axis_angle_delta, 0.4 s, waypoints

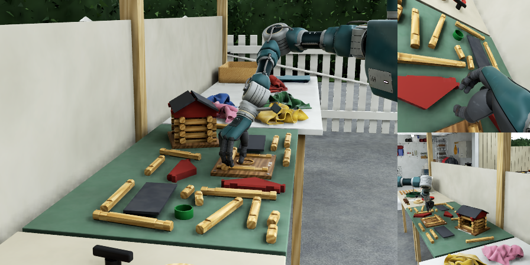R 495 -125 73, 1 0 -100, 84 55 1, 33, tips 15 23 125, 23 71 125, 6 71 126, -10 40 66, -21 39 60. Base. Camera 811 1352 524, -13 -96 -23, -99 14 -1

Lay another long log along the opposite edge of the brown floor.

position: 1.2 8.8 -0.1; rotation: 0.02 0.01 1.00 28.1; gripper: 3.2; thumb: 0.0 0.0 0.0; index: 0.0 0.0 0.0; middle: 0.0 0.0 0.0; ring: 0.0 0.0 -0.1; little: -0.1 0.1 -0.1
